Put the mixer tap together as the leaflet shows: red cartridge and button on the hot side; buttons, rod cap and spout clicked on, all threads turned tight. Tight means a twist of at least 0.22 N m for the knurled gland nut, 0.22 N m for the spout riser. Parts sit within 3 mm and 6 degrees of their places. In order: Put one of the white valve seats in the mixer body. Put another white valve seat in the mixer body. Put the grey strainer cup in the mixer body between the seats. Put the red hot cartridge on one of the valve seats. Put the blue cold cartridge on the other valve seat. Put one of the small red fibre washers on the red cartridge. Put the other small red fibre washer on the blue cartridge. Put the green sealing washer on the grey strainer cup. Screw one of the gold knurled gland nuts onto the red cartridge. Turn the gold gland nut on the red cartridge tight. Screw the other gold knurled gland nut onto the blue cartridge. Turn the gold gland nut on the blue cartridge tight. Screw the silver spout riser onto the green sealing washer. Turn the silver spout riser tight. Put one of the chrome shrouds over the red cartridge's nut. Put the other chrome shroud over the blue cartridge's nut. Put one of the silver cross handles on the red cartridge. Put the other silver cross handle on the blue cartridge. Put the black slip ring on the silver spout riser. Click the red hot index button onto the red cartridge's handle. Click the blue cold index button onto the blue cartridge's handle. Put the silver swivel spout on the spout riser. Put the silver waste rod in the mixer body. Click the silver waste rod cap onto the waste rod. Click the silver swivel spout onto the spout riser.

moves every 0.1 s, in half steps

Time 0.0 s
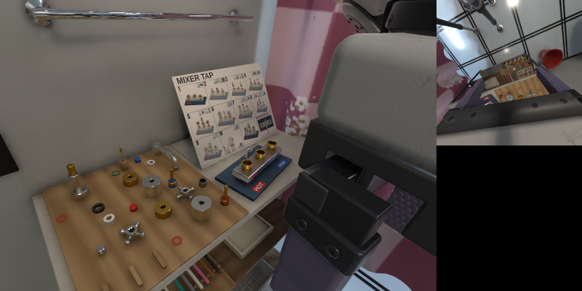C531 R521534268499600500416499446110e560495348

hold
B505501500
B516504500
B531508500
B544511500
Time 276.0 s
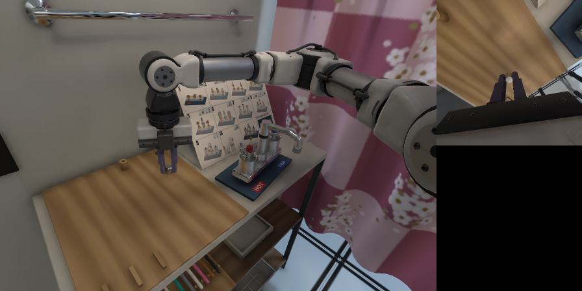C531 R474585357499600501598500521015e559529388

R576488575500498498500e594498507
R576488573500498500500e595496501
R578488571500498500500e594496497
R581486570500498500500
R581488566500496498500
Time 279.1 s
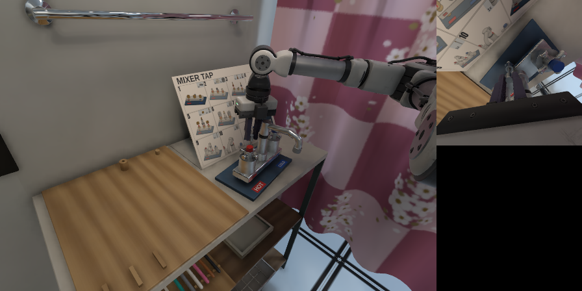C531 R527586400499600501597500526015e616532376

R500502500
R500490500
R500478500
R500474500
R500484498
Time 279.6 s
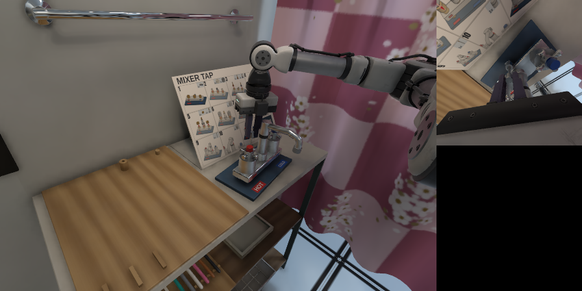C531 R527583400500600501597500526015e615531376

R500494500498500500500
R500498500
hold
hold
hold
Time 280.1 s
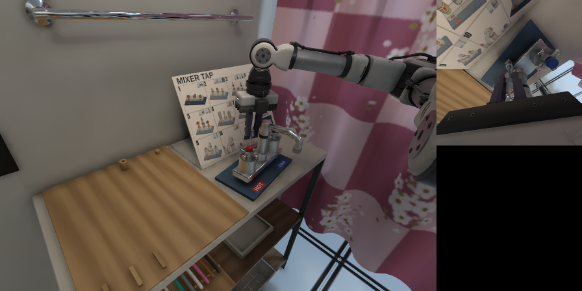C531 R527582399500600501597500526015e615531376

R500510500e500496500
R500520500
R500518500
R500512500
hold
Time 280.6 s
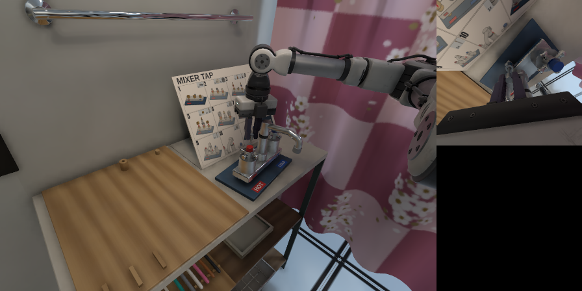C531 R527585400500600500597500526015e615531376

hold
hold
R500500500500500500517
hold
hold
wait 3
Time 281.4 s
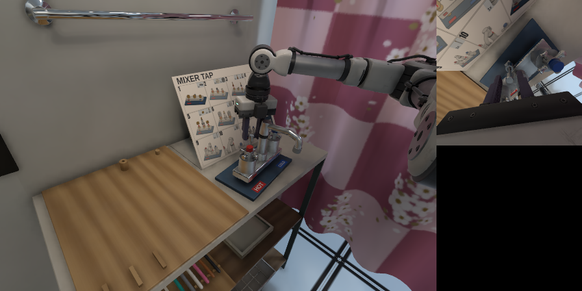C531 R527585400500600500597500526032e615531376

R500490500
R500470500
R500446500
R500428500
R500414500e496456501
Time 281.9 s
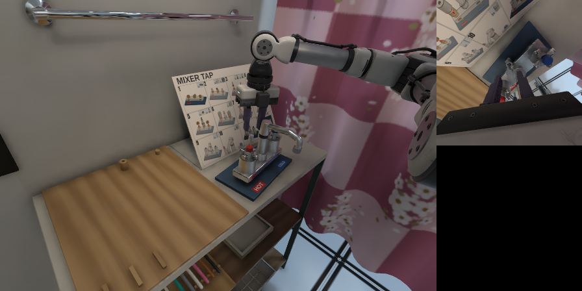C531 R527575399500600500597500526032e615527377

R502406500e494442499
R502400498e498410489
R503398494e496414487
R503394492e496432487
R506398489e494448489
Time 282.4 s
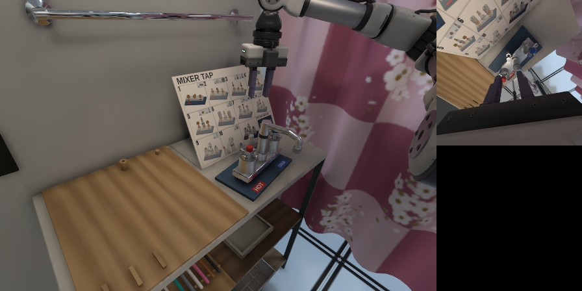C531 R528548398500600501597500526032e614508374

R515420476e505460485
R524458456e524482480
R529502444e537502478
R526540446e542496471
R520556459e536488470
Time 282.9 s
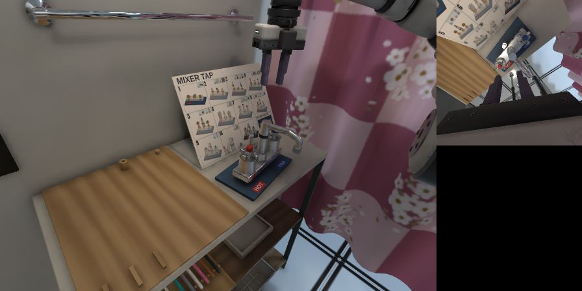C531 R534541387500600501597500526032e620503369

R513550472e524498482
R507532485
R501516494
R500504500
hold
